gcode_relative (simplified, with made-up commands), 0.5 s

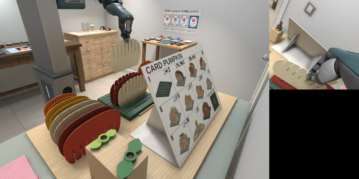R 10 -510 1133, 0 -8 -100, -14 -99 8, 0, tips 15 39 125, 17 51 125, 7 44 67. Base. Camera -487 -936 1246, 70 53 -47, 61 -79 1

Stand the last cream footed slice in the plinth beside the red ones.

G91 G1 X-17.2 Y-0.8 Z-66.0 A2.3 B-0.2 C-1.9 S0.0
M100 (base) -0.5 0.0 0.0
